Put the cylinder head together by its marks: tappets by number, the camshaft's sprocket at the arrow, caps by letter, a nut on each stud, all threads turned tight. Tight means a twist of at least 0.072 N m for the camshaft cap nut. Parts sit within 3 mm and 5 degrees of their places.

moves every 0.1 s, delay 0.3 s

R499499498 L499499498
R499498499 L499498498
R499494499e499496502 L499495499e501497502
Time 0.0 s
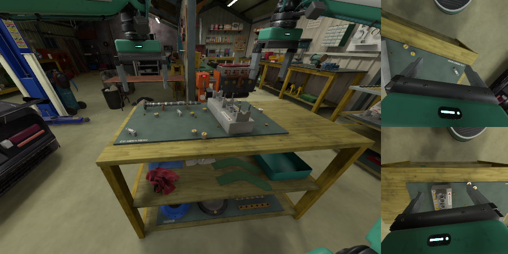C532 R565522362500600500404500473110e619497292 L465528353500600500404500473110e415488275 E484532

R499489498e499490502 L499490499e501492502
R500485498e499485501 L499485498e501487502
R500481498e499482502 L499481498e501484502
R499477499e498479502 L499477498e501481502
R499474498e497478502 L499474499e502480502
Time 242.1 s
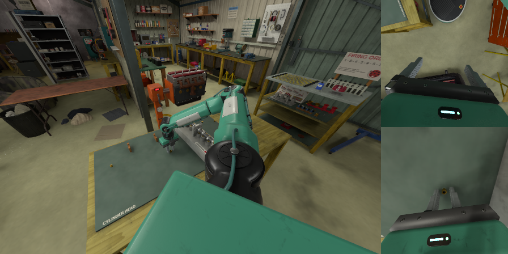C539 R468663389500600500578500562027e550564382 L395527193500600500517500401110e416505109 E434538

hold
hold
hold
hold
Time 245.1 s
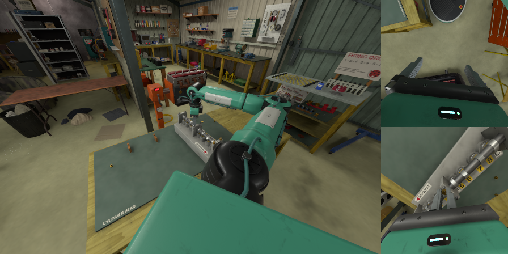C539 R507622410500600500507500600011e587568362 L395527193500600500517500401110e416505109 E434538

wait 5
R500500499
R500501499
R500503498
R500503498
R500503498
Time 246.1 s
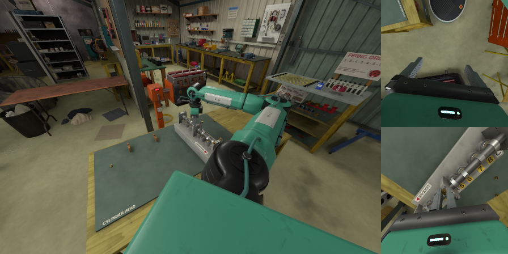C539 R507622410500600500507500600011e587568362 L395527193500600500517500401110e416505109 E434538

R500503499
R501504499
R501503499
R501502499
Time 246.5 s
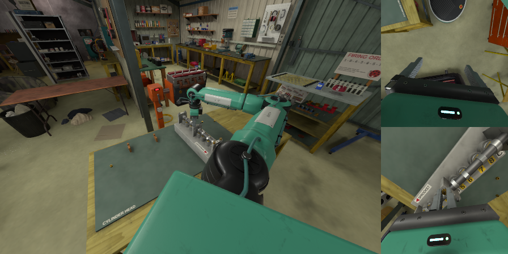C539 R507624410500600500507500600011e587568362 L395527193500600500517500401110e416505109 E434538

hold
R501501499499500500500
hold
hold
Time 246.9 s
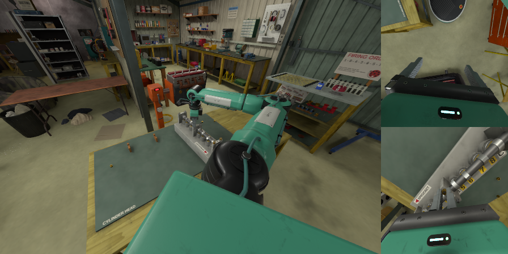C539 R507625410500600500507500600011e587567362 L395527193500600500517500401110e416505109 E434538

R501501499500516500500
R501501499500532500500e500502500
R501501499500545500500
R501501499500551500500e500501500
